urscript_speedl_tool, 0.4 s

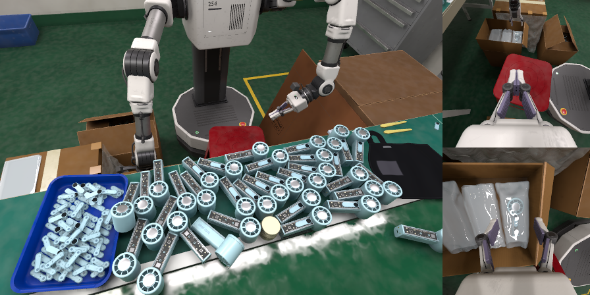R -286 935 496, -23 97 7, -23 -12 97, 68. L 251 682 672, -80 55 -26, -31 0 95, 0. Camera 1398, 5 80 59, 100 -6 0

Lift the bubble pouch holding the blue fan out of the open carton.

speedl(in_tool([-0.010, -0.005, 0.044, 0.00, 0.00, 0.00]), a=5) # right
rq_move(75) # right
speedl(in_tool([-0.036, 0.001, 0.024, 0.00, 0.00, 0.00]), a=5) # left
rq_move(254) # left
